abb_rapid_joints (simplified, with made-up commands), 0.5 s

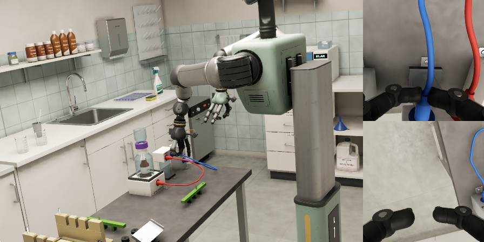R joints 112 53 -123 116 -69 1 68, 487 -296 231, 8 -1 -100, 14 99 0, 18, tips 0 -19 129, 23 102 129, 0 17 131, -23 102 129. L joints 86 -16 -124 48 -70 10 76, 591 -32 106, 8 18 -98, -16 97 17, 2, tips 0 12 128, 23 -78 145, 0 -8 130, -23 -78 145. Torso joints 928. Base. Camera -719 1562 792, 60 -76 -24, -80 -60 -11
T_ROB_R: MoveAbsJ [111.8,53.4,-122.9,115.9,-69.1,0.8,67.6], v10, fine, tool0;
T_ROB_R: g_MoveTo 18.2;
T_ROB_R: Set_thumb [0.0,-18.5,128.7];
T_ROB_R: Set_index [23.0,102.4,129.4];
T_ROB_R: Set_middle [0.0,17.4,130.8];
T_ROB_R: Set_ring [-23.0,102.3,128.8];
T_ROB_L: MoveAbsJ [86.3,-15.9,-123.8,47.8,-70.4,10.3,76.0], v10, fine, tool0;
T_ROB_L: g_MoveTo 2.4;
T_ROB_L: Set_thumb [0.0,12.2,128.1];
T_ROB_L: Set_index [23.0,-77.8,144.6];
T_ROB_L: Set_middle [0.0,-7.9,130.2];
T_ROB_L: Set_ring [-23.0,-78.1,145.3];
Set_torso [928.2];
Set_base [0.0,0.0,0.0];

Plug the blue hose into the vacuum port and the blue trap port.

T_ROB_R: MoveAbsJ [111.8,53.3,-122.9,115.8,-69.1,0.8,67.6], v10, fine, tool0;
T_ROB_R: g_MoveTo 18.0;
T_ROB_R: Set_thumb [0.0,-19.2,129.4];
T_ROB_R: Set_index [23.0,102.7,129.2];
T_ROB_R: Set_middle [0.0,17.2,131.2];
T_ROB_R: Set_ring [-23.0,102.1,129.3];
T_ROB_L: MoveAbsJ [86.4,-15.8,-123.7,48.2,-70.5,10.1,76.3], v10, fine, tool0;
T_ROB_L: g_MoveTo 18.8;
T_ROB_L: Set_thumb [0.0,20.0,129.2];
T_ROB_L: Set_index [23.0,-101.0,130.5];
T_ROB_L: Set_middle [0.0,-18.5,130.4];
T_ROB_L: Set_ring [-23.0,-100.0,130.6];
Set_base [0.1,0.0,0.0];
